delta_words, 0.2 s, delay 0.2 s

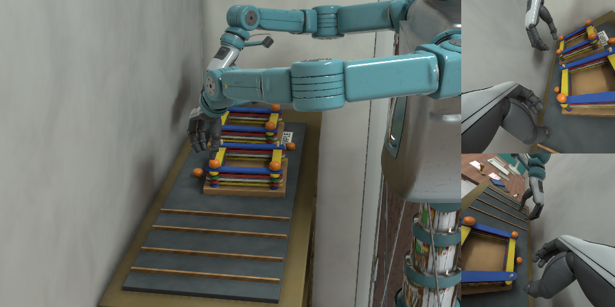R -29 642 1778, 0 100 0, -66 0 -75, 40, tips 15 19 124, 24 74 125, 6 74 125. L -61 679 1537, 0 100 1, 56 1 -83, 36, tips 15 -21 124, 24 -72 126, 6 -72 125. Base. Camera 834, 0 41 91, 100 1 0

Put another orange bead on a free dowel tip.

R left 31 down 64 near 45 ccw 4 close 1t500500500i500500499m500500500 L left 2 up 4 near 9 cw 1 open 1t500500500i500500500m500500500 B500500500
